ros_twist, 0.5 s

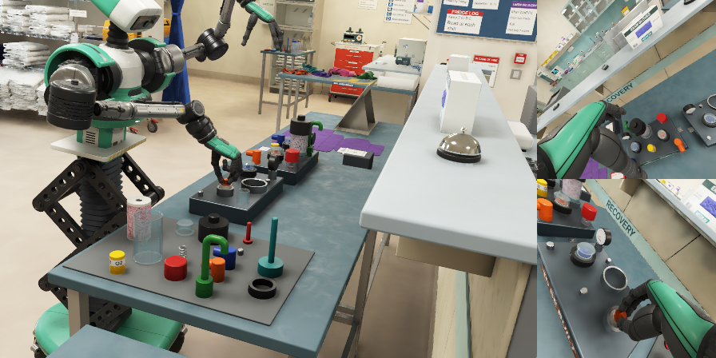R 442 -139 94, 1 3 -100, 93 38 2, 8, tips 15 35 125, 23 59 125, 7 58 125, -10 41 60, -22 41 54. L 426 252 447, 0 0 -100, -100 0 0, 96, tips 15 12 123, 21 -106 124, 4 -106 125, -13 -107 122, -28 -104 102. Base. Camera 818 -1459 575, -18 93 -33, 97 21 8

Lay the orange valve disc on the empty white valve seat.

right_twist: {linear: {x: 0.000, y: 0.000, z: 0.037}, angular: {x: 0.00, y: 0.00, z: -0.02}}
right_gripper: {position: 0.026}
right_thumb: {thumb_x: 0.000, thumb_y: -0.013, thumb_z: 0.000}
right_index: {index_x: 0.001, index_y: 0.016, index_z: -0.001}
right_middle: {middle_x: 0.000, middle_y: 0.017, middle_z: 0.001}
right_ring: {ring_x: 0.000, ring_y: -0.002, ring_z: 0.010}
right_little: {little_x: -0.002, little_y: 0.000, little_z: 0.006}
left_twist: {linear: {x: 0.000, y: 0.000, z: 0.000}, angular: {x: 0.00, y: 0.00, z: 0.00}}
left_gripper: {position: 0.096}
left_thumb: {thumb_x: 0.000, thumb_y: 0.000, thumb_z: 0.000}
left_index: {index_x: 0.000, index_y: 0.000, index_z: 0.000}
left_middle: {middle_x: 0.000, middle_y: 0.000, middle_z: 0.000}
left_ring: {ring_x: 0.000, ring_y: 0.000, ring_z: 0.000}
left_little: {little_x: 0.000, little_y: 0.000, little_z: 0.000}
cmd_vel: {linear: {x: 0.000, y: 0.000}, angular: {z: 0.000}}
